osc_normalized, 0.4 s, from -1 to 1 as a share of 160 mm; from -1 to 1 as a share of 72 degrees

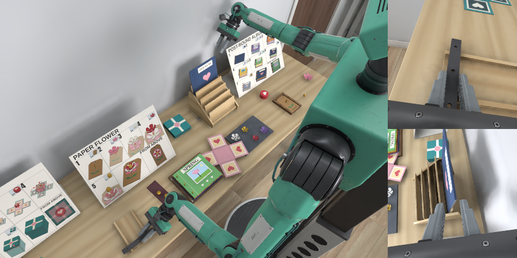R 722 -396 1099, 9 63 -77, 98 -19 -3, 24. L 473 510 826, 22 81 -54, 97 -25 1, 19. Base. Camera 112 671 2068, 34 -48 -81, -80 -60 1

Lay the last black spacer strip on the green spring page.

[0.000, 0.000, 0.000, 0.000, 0.000, 0.000, 0.56, -0.002, -0.009, 0.133, 0.001, 0.001, -0.007, 1.00, 0.000, 0.000, 0.000]
